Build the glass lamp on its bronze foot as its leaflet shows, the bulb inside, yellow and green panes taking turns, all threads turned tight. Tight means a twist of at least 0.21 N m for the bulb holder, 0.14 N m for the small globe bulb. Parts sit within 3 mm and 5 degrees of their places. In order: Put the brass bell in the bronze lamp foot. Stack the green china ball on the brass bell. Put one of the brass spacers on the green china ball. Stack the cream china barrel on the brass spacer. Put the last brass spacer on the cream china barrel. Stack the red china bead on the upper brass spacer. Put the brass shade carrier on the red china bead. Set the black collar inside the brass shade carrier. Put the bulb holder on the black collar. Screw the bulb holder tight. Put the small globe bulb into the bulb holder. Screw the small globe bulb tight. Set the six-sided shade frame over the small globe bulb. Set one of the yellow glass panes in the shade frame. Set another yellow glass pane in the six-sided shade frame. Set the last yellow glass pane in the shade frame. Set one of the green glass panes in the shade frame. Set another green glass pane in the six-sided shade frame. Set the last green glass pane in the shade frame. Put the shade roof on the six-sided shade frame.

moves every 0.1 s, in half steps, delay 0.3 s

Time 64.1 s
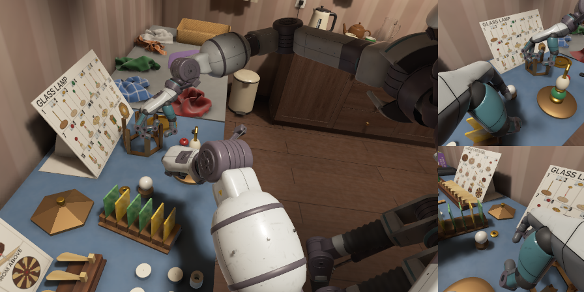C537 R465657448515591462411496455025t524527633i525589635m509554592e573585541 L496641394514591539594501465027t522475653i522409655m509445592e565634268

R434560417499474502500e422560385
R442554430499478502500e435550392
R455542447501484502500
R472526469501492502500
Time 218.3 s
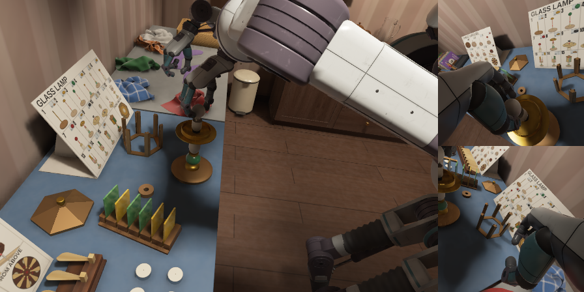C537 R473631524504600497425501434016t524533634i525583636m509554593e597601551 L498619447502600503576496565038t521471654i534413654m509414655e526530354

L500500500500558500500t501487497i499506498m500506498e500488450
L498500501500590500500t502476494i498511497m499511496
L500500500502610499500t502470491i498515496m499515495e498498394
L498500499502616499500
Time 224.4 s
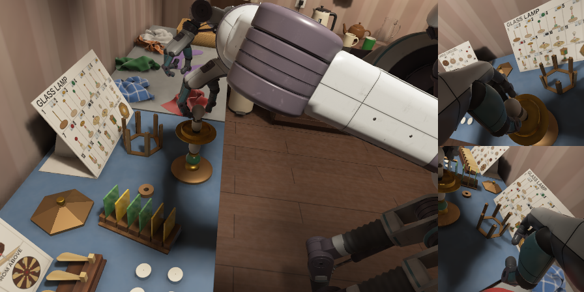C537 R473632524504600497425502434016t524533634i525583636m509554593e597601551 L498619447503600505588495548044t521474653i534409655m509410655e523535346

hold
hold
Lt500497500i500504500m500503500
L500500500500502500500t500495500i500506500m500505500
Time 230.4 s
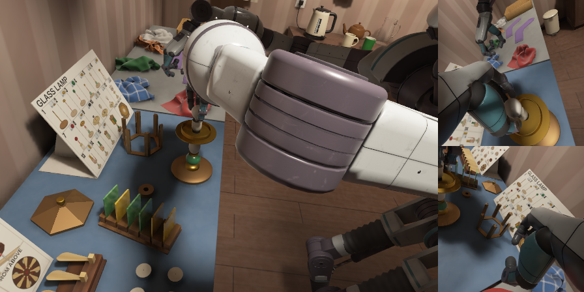C537 R473631524504600497425501434016t524533634i525583636m509554593e597601551 L498620447503600497538496408045t522475653i533410655m509410655e525537315

L498500501499412502500
L501496502497402503500
L505498503497392503500e497474601
L502500501496384501500e499476615
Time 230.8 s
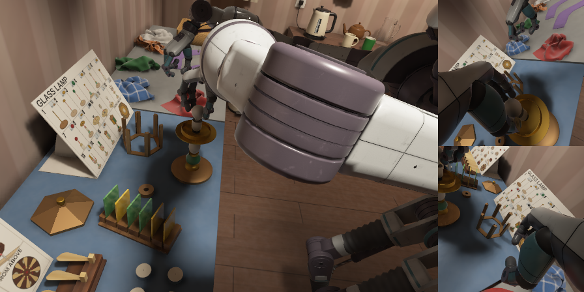C537 R473632524505600497425502434016t524533634i525583636m509554593e597601551 L498620447505600499578495437045t522475653i533410655m509410655e524538318

L501500502496380501500
L500500500496390501500e503498614
L502500501496408501500
L502496499496438501500
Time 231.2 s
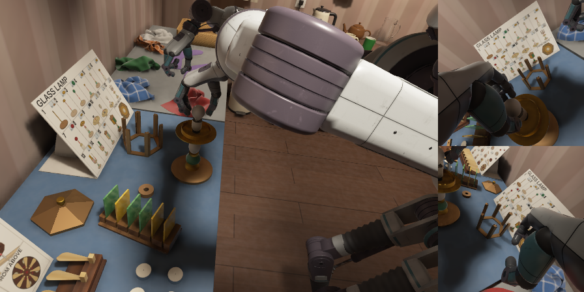C537 R474631524504600497425502434016t524533634i525583636m509554593e597601551 L499620447505600503600495505045t522475653i533410655m509410655e524534335

L502498499496470501500
hold
hold
hold
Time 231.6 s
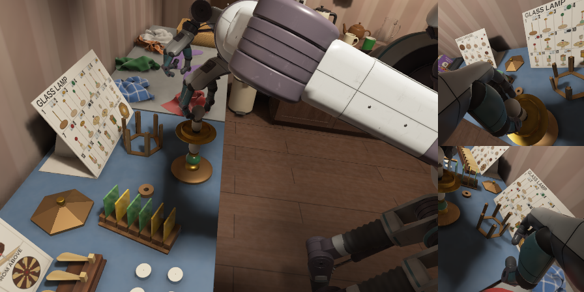C537 R473632524505600497425502434016t524533634i525583636m509554593e597601551 L498620447502600505577495564045t522475653i533410655m509410655e524535351

Lt499498500i500503500m500503500
L500500500500502500500t499495500i500506500m500505500
L500500500500504500500i500506500m500505500
Lt500496500i500506500m500505500
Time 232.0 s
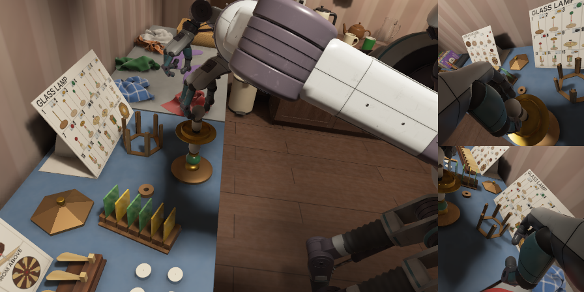C537 R473631524504600497425501434016t524533634i525583636m509554593e597601551 L498620447502600503575496566045t522475653i533410655m509410655e524536353

L500500500500504500500t500496499i500503499m500503499
L500500500500508500500t501485497i499508498m499507497
L500500500500530500500t502474493i499512496m499512495e502488479
L500500500500558500500t503471492i498514496m499513495
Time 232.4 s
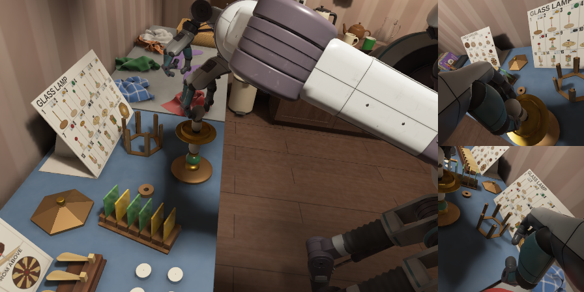C537 R473631524504600497425501434016t524533634i525583636m509554593e597601551 L498620447502600503576497565037t521472653i533415655m509414655e524535353

L498498501500588500500t503471492i498515496m500514495e499490419
L498500499502610499500e498500396
L498500499502618499500
L498500499502616499500e501522383
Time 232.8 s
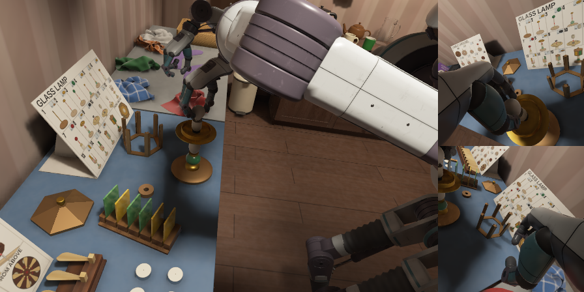C537 R473632524504600497425501434016t524533634i525583636m509554593e597601551 L498620447503600502587497548033t521469653i534416654m508416654e524534348

L498500499502606499500
L498500499504594499500e506520421
L498500499504586499500e507512439
L498500499504578499500
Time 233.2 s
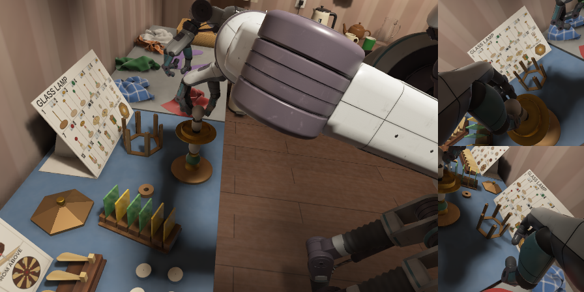C537 R474631524504600497425501434016t524533634i525583636m509554593e597601551 L499620447504600498596496473033t522470653i534417654m509416654e524535328

L498500499504572499500
L496500499504570499500t500471491
L496500499502570499500e491556484
L496500499501570498500
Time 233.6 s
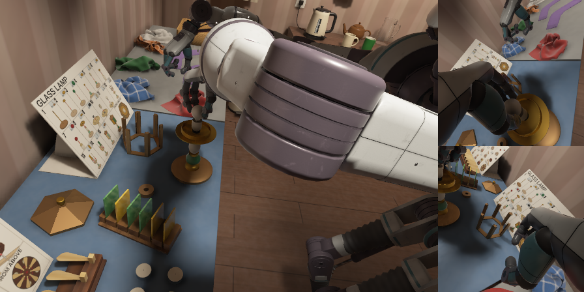C537 R473631524504600497425501434016t524533634i525583636m509554593e597601551 L499620447503600497563496422033t523470653i534416655m509416654e525538316

L496500499499570498500
L496502499501570498500e485576519
L496502501500578500500
L498502501499586498500e485564555
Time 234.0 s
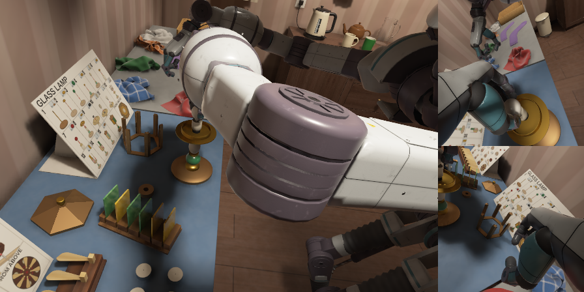C537 R474631524504600497425501434016t524533634i525583636m509554593e597601551 L499620447501600496519496402033t523469653i534416655m509416654e523549313

L498502501499594498500
L498502501499602498500e485540598
L498502501498612499500
L498502501498620501500e494508629
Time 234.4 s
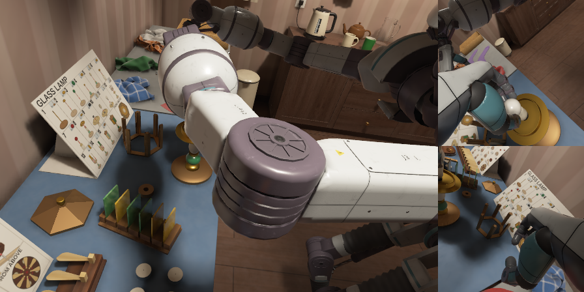C537 R474631524504600497425502434016t524533634i525583636m509554593e597601551 L499620447499600496466496406033t523469653i534416655m509416654e520564319

L501502502498616501500t499473492e499490630
L501502502496600501500e506476605
L501502502496576499500
L501502502496542499500
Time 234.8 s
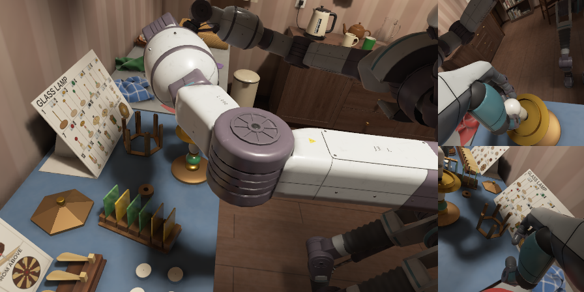C537 R473631524504600497425502434016t524533634i525583636m509554593e597601551 L498620447497600499411497455033t522469653i534416655m509415654e518570339

hold
hold
Lt500475493i498514496m499513496
L501502502500498500500t500489497i499506498m500506498
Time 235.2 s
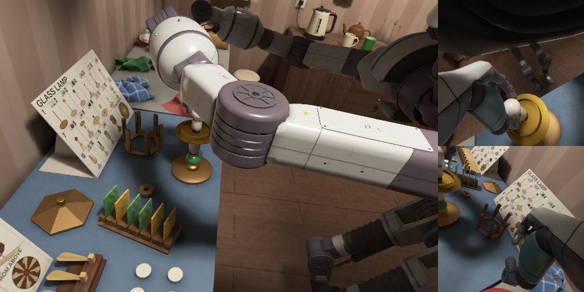C537 R473632524504600497425502434016t524533634i525583636m509554593e597601551 L498620447497600500400497508033t522469653i534416655m509415654e519568354

L501502502500496500500t501500500i500499500m501500500
L500502500500492500500t500501500m500499500e500494492
L498502501500470500500i500499500e498496471
L498502501500444500500i500499500m500499500
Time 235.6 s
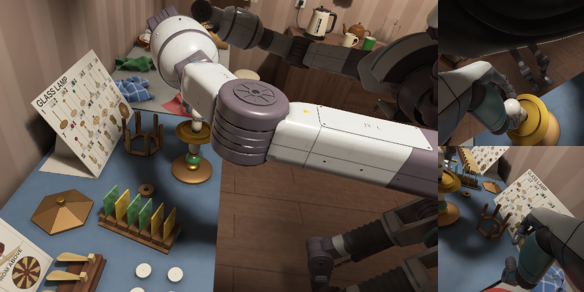C537 R473631524504600497425501434016t524533634i525583636m509554593e597601551 L498620447497600499400497508033t521469653i534416655m509415654e519568355

L498502499500416500500t500501500i500498500m500498500e495508414
L498500499500396500500t501504500i500495500m500495500e497498392
L499498496502384499500i499495500m500496500
L499496498504384499500t500502500i499497500m500498500e509480374
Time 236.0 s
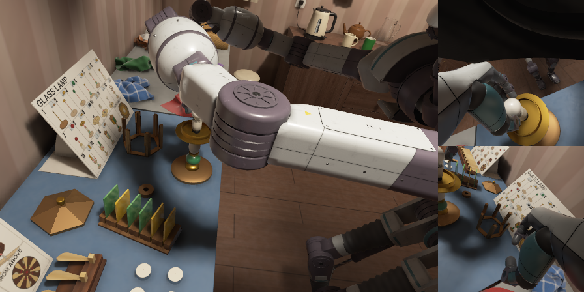C537 R474632525504600497425501434016t524533634i525583636m509554593e597601551 L498620447496600498401496488038t521472653i534414655m509414655e518568350

L499496498504392501500i499500500
L500496500504400501500i500501500e517444409
L502498499504410501500
L500496500504420501500e519424451
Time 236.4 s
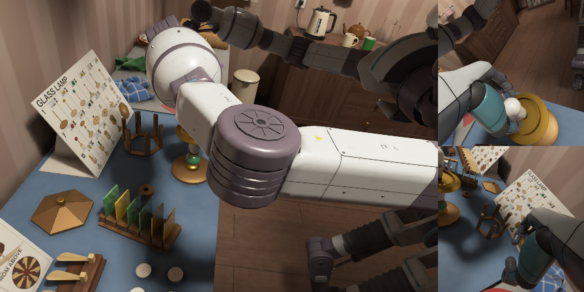C537 R473631524504600497425501434016t524533634i525583636m509554593e597601551 L498621447498600495436495424046t522475653i533408655m509409655e519565329

L500498500504426501500
L500498500504430501500e521410487
L499498498502432501500
L499498498502434501500
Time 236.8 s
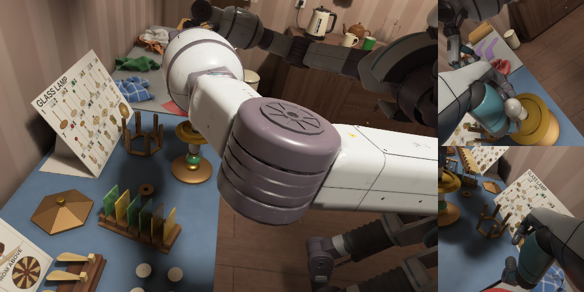C537 R473631524504600497425501434016t524533634i525583636m509554593e597601551 L498620447501600495494495400045t522475653i533409655m509409655e522552316

L502500499500434500500e513448515
L502500499500430500500e497502511
L500502500500424500500e483550507
L498500499499418502500e476572518
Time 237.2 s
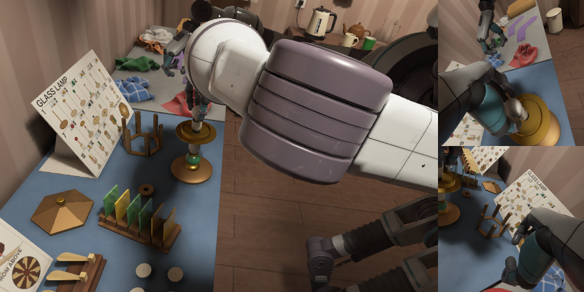C537 R473631524504600497425501434016t524533634i525583636m509554593e597601551 L498620447503600497541496409045t522475653i533409655m509409655e526535315

L500500500499410502500e479550548
L501498502499400502500
L503500503499392502500e492486600
L503500503496386501500
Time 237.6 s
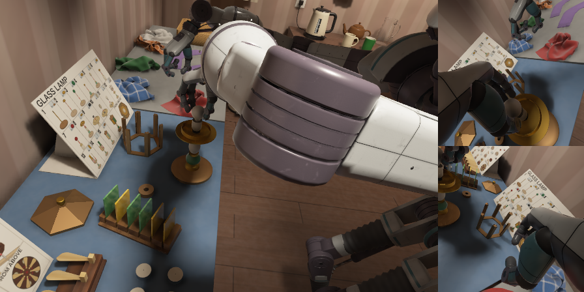C537 R473632524505600497425502434016t524533634i525583636m509554593e597601551 L499620447505600499580495441045t522475653i533409655m509409655e524541318

L501500502496384501500e502478627
L500500500496384499500e507480621
L500498500494394502500
L502498499494412500500e509498585
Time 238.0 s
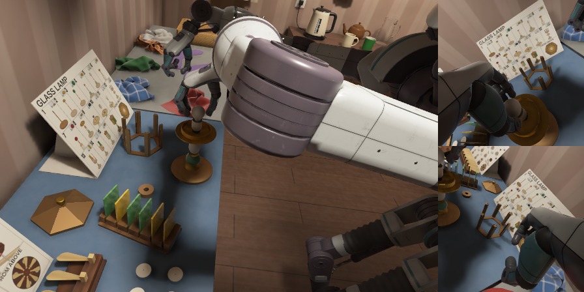C537 R474631524504600497425502434016t524533634i525583636m509554593e597601551 L499620447504600503599495509045t522475653i533409655m509409655e521543334

L502500499496442501500
L500498500496472501500
hold
hold
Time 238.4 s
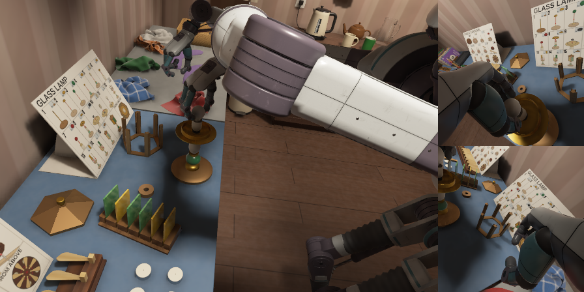C537 R473632524505600497425502434016t524533634i525583636m509554593e597601551 L499620447502600504568495573045t522475653i533409655m509409655e522541353

hold
Lt500498500i500503500m500503500
L498500501500502500500t500495500i500506500m500506500
hold
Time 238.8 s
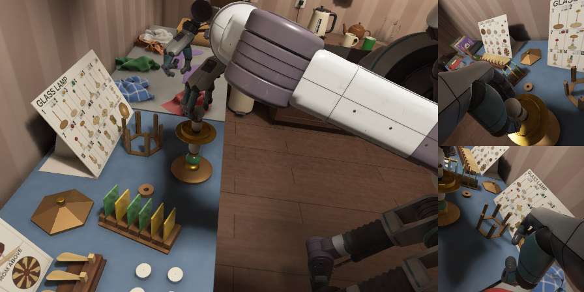C537 R473631524504600497425501434016t524533634i525583636m509554593e597601551 L499620447501600503559497581045t522475653i533409655m509409655e523541357

L500500500500504500500t500496500i500506500m500506500
Lt499500500i500501500m500501500
L500500500500508500500t500489498i500505499m500506498
L500500500500528500500t501478495i499510497m499510496e501488481
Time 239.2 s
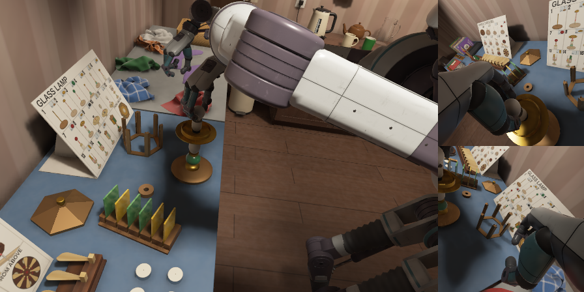C537 R473631524504600497425501434016t524533634i525583636m509554593e597601551 L498620447501600503560497580037t522472653i533414655m509414655e523541357

L500500500502556499500t502471492i498514496m499514495
L500500500502584499500m499514495e499476427
L499500498502604499500t503471491i498515496m500516494
L499500498502614499500e500492394
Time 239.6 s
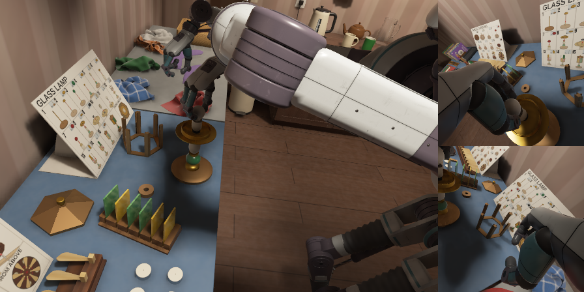C537 R473632524504600497425501434016t524533634i525583636m509554593e597601551 L498620447502600502570497571034t522469653i534416655m509415655e523540355

L498500499502614499500
L498500499502612499500e502516389
L498500499504608499500
L498500499504598499500e508514414
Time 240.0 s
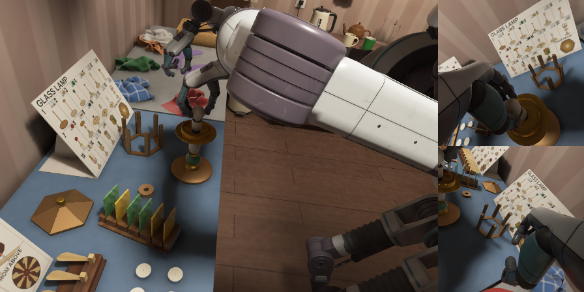C537 R474631524504600497425501434016t524533634i525583636m509554593e597601551 L499620447504600500600496508033t523469653i534416655m509416655e523537339

L498500499504588499500e508510437
L498500499504580499500t500471491
L496500499504576499500e500534458
L496500499503572497500
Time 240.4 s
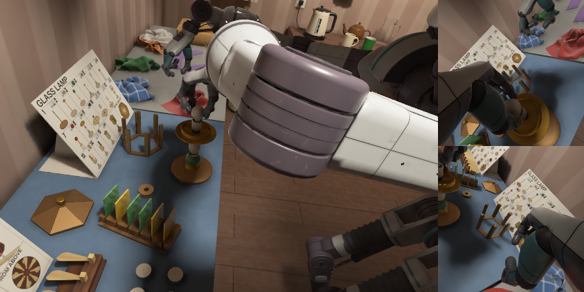C537 R473631524504600497425501434016t524533634i525583636m509554593e597601551 L499620447503600497580496440033t523469653i534416655m509416654e523540321

L496500499501570498500
L496500501501570498500e487584491
L496500501501572498500e484626501
L498500499501574498500e484628517
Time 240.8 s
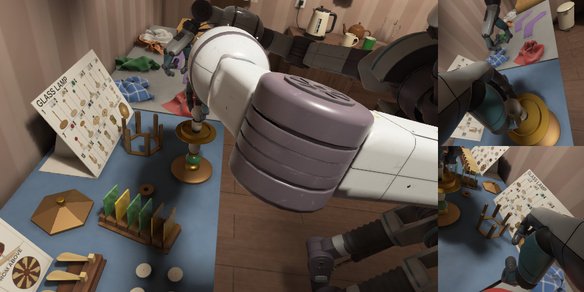C537 R474631524504600497425501434016t524533634i525583636m509554593e597601551 L499620447502600496539496408033t523469653i534416655m509416655e524545313

L498502499501578498500
L498502501499584498500
L498502501499588498500e488538572
L498502501499584498500t499472492
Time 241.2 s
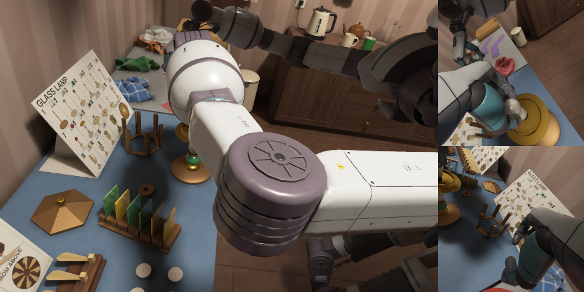C537 R473631524504600497425502434016t524533634i525583636m509554593e597601551 L499620447500600497489497401033t523469653i534416655m509416655e521565313

L498502501498574499500
L498502501498558499500
L500502500498544499500
L500502500498538501500t496472491i498516496m500514495e498496542
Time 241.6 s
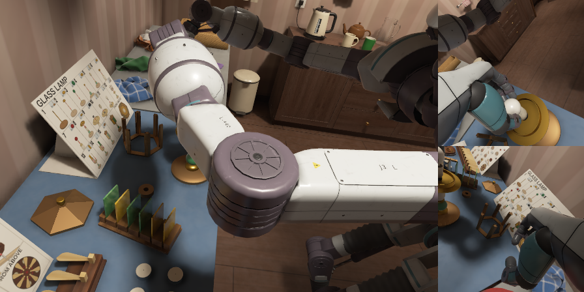C537 R473631524504600497425502434016t524533634i525583636m509554593e597601551 L499620447498600498436497423033t524469653i534416655m509416655e519575325

L500502500498534501500
L500502500498524499500
hold
Lt492472491
